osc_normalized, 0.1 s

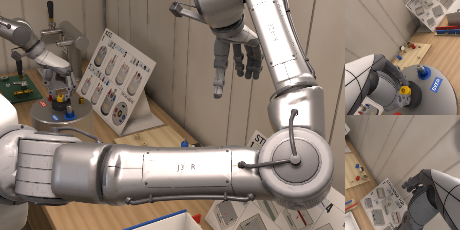R 499 -333 538, 0 0 -100, 100 0 0, 104, tips 9 -10 133, 25 112 135, 7 113 135, -11 113 131. L 632 330 248, 0 1 -100, -62 79 1, 15, tips 16 -36 134, 27 -67 135, 7 -67 135, -11 -47 60. Base. Camera -367 -785 980, 73 50 -48, 58 -82 3

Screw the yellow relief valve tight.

[0.001, 0.003, 0.000, 0.000, 0.000, 0.000, -1.00, 0.000, 0.000, 0.000, 0.000, 0.000, 0.000, 0.000, 0.000, 0.000, 0.000, 0.000, 0.000, -0.003, -0.002, -0.001, -0.004, -0.002, -0.235, 0.99, 0.000, 0.000, 0.000, 0.000, 0.000, 0.000, 0.000, 0.000, 0.000, 0.000, 0.000, 0.000, 0.000, 0.000, 0.000]
